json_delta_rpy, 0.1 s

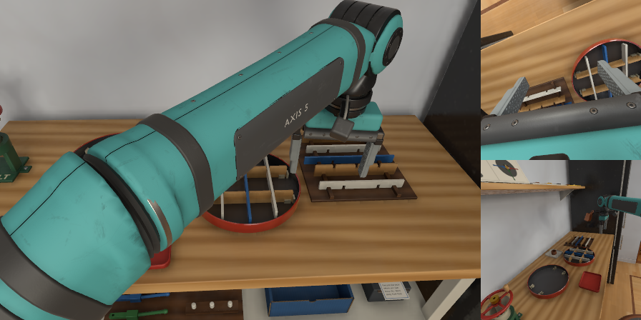R 490 -337 1102, 0 0 -100, 0 100 0, 110. Camera 42 -203 1475, 77 4 -63, 6 -100 2

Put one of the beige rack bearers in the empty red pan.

{"arm": {"position": {"x": 0.3, "y": -0.5, "z": -0.3}, "grip": 0.64}}
